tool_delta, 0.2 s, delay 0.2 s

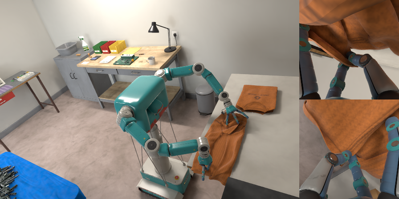R 85 1160 884, 0 100 0, 91 0 -42, 0, tips 0 -3 123, 76 0 122, 0 6 128, -85 0 118. L 391 1142 1231, 24 66 -71, 20 68 70, 0, tips 0 2 123, 80 0 120, 0 -6 128, -75 0 122. Base. Camera 2000, -13 54 83, 97 23 0

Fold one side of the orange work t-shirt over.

R500503507500500500500t500530474i500500500m500451452r499500500 L502509512498499492500t500470474i495500502m500550451r500500500
